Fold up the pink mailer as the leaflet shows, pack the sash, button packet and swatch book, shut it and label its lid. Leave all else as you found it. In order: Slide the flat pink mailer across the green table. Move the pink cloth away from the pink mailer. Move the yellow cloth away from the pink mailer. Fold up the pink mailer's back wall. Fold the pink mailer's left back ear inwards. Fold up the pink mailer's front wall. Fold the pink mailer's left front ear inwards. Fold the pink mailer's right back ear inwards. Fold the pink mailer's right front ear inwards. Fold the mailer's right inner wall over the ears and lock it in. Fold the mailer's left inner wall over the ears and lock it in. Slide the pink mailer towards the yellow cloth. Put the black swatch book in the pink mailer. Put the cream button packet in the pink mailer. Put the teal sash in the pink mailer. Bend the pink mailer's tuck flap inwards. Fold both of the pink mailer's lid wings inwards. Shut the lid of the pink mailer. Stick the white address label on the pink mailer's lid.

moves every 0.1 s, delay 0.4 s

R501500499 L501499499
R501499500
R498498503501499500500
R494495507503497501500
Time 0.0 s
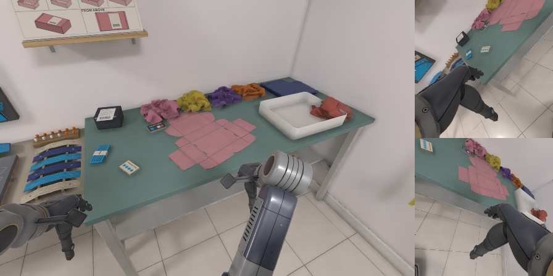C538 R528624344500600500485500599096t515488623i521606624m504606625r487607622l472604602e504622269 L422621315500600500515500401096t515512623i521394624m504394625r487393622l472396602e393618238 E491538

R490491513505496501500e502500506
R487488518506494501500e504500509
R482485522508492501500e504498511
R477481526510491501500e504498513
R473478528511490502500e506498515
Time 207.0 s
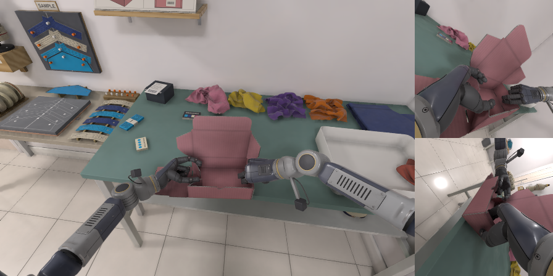C542 R538649360497588547400496500003t515541620i522559623m507559623r490542557l478541552e610587279 L490641363599512493491510401050t520484625i524421625m509418625r490459565l479460558e413627268 E508542

hold
R501502500501503498500t506528486i500484494m504483491
R500505499501504497500t504521491i501488496m505486493l500501500
R500507499500502497500t503514495i501493497m504490495r500501499
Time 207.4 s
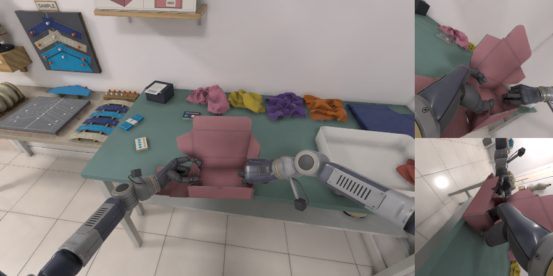C542 R537649360497588547400497500003t513540621i521558624m501558623r490543556l478541551e610587279 L490641363599512493492510401049t520484625i524421625m509418625r490459565l479460558e413627268 E508542

R501510498t501509497i499496498m501493497
R502511498t500507498i499498499m499495498
Rt501505499i500499500m499496499
Rt502504499m500497499
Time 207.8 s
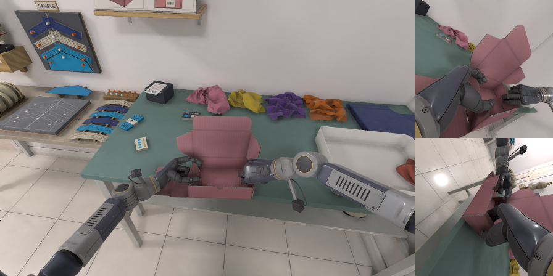C542 R537649360500588548400499503003t514540621i523558624m505558623r490543556l478542551e610585280 L490641363599512493492510401049t520484625i524421625m509418625r490459565l479460558e413627268 E508542

Rt502503499i500500501r500499501
Rt502502499m500498499
Rt502502500
Rt502503500i500498499m499497499
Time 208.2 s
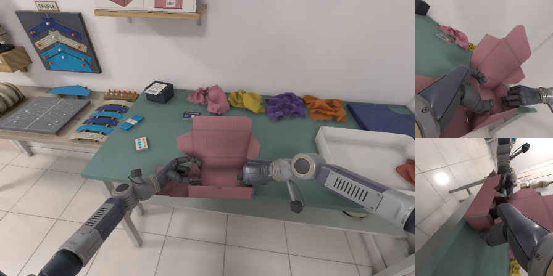C542 R537650360501588548400500503005t512538622i523558624m506558623r490544555l478542550e610585281 L490641363599512493492510401049t520484625i524421625m509418625r490459565l479460558e413627269 E508542

Ri500499499
Rl501499501
Rt501502500i500499500m500498500
Rt500500499i500500501m500499500r500500501l500501500
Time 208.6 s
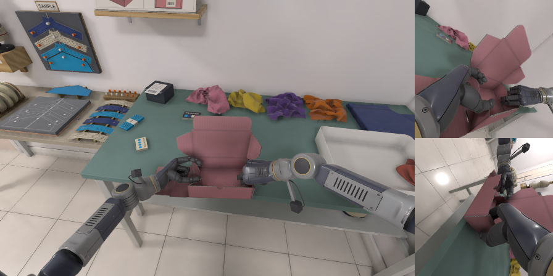C542 R537650360501588548400500503007t513537622i523559625m506558623r490543555l478542551e610585281 L490641363599512493492510401049t520484625i524421625m509418625r490459565l479460558e414627269 E508542

R503507499t500499500i500501501m500501500r500501500l500501500
R503508499t500499500i500501500r500501500
Rt500499500r500499500
Rr500499500
hold
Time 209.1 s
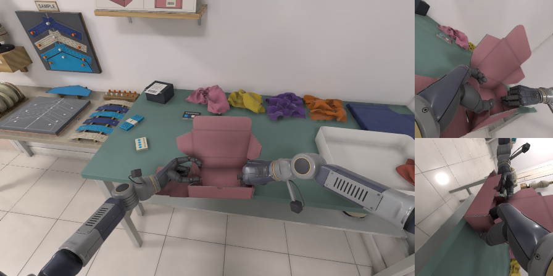C542 R537650360501588548400500503007t513537623i523559625m506558624r490543555l478542551e610585281 L490641363599512493492510401049t520484625i524421625m509418625r490459565l479460558e413627269 E508542

hold
R503511499
R503515499r500500501e498506500
Rr500500502e498504501
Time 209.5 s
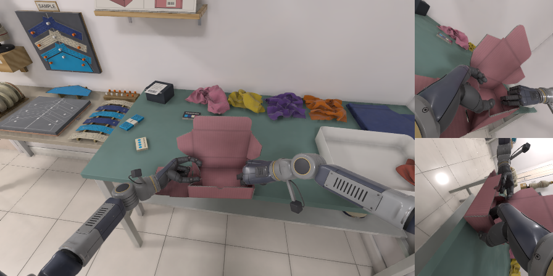C542 R537650360501588548400500503010t513535623i523561625m506560624r490544554l478543551e610585281 L490641363599512493492510401049t520484625i524421625m509418625r490459565l479460558e414627269 E508542

Rt500501500
hold
Rr500500503
R504515498
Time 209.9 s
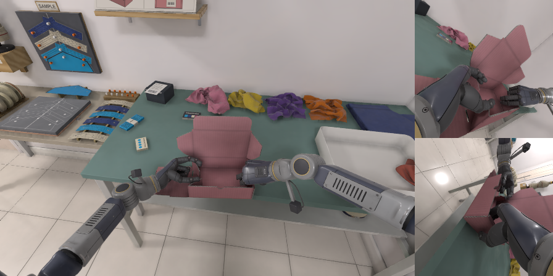C542 R537651361501587549400500503010t513535623i523560625m506560624r490543554l478543551e610585281 L490641363599512493492510401048t520483625i524421625m509418625r490459565l479460558e414627269 E508542

R504518499t500502500
R504522499r500500503
R504522498
Rt500502499r500500504 L502508501
hold
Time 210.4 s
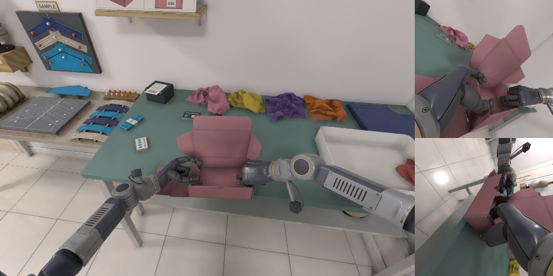C542 R537651361501587549400500503010t513535623i523560625m506560624r490543554l478543551e610585282 L490641363599512493492510401048t520483625i524421625m509418625r490459565l479460558e414627269 E508542

hold
R504525498t500503499r500500505
R504528498
R505531498
